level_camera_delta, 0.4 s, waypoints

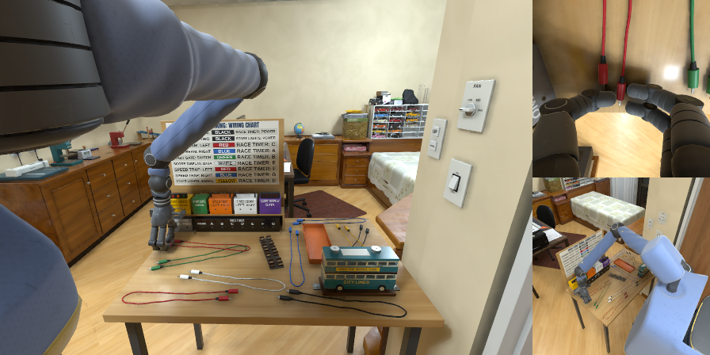R -408 549 842, -7 100 0, -7 -1 -100, 14, tips 0 -19 159, 15 18 160, -15 18 160. Base. Camera 556, -1 31 95, 100 2 0

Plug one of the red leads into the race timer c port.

R500505500500500500500t500500500i500501500m500501500 B500500500
